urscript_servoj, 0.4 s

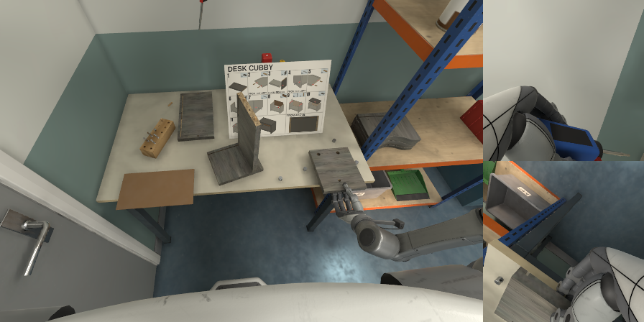R joints 31 65 -111 94 -54 -59 -30, 463 -412 838, 100 -1 6, 6 0 -100, 11, tips 16 35 134, 25 62 136, 7 62 135, -12 62 131. L joints 126 19 -120 52 -94 64 -142, 808 15 1382, 27 60 -75, -96 21 -18, 35, tips 14 -24 133, 23 -75 136, 6 -75 136, -13 -67 131. Torso joints 883. Base. Head -5 56. Camera 128 -10 1570, 55 -5 -83, -9 -100 0
servoj([0.5388, 1.1397, -1.9436, 1.6467, -0.9350, -1.0369, -0.5231]) # right
rq_move(228) # right
set_thumb([0.016, 0.035, 0.134]) # right
set_index([0.025, 0.062, 0.136]) # right
set_middle([0.007, 0.062, 0.135]) # right
set_ring([-0.012, 0.062, 0.131]) # right
servoj([2.2025, 0.3330, -2.0992, 0.9034, -1.6336, 1.1172, -2.4780]) # left
rq_move(169) # left
set_thumb([0.014, -0.024, 0.133]) # left
set_index([0.023, -0.075, 0.136]) # left
set_middle([0.006, -0.075, 0.136]) # left
set_ring([-0.013, -0.067, 0.131]) # left
set_torso([0.883])
set_base([0.000, 0.000, 0.0000])
set_head([-0.0889, 0.9758])

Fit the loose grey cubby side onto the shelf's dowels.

servoj([0.5731, 1.1926, -1.9695, 1.7248, -0.9669, -1.0632, -0.5449]) # right
rq_move(255) # right
set_thumb([0.025, 0.090, 0.097]) # right
set_index([0.018, 0.025, 0.115]) # right
set_middle([0.005, 0.045, 0.126]) # right
set_ring([-0.011, 0.053, 0.128]) # right
servoj([2.2050, 0.3350, -2.0989, 0.9073, -1.6336, 1.1180, -2.4765]) # left
rq_move(206) # left
set_thumb([0.020, -0.082, 0.101]) # left
set_index([0.021, -0.039, 0.121]) # left
set_middle([0.006, -0.054, 0.128]) # left
set_ring([-0.012, -0.061, 0.129]) # left
set_base([0.000, 0.000, 0.0001])
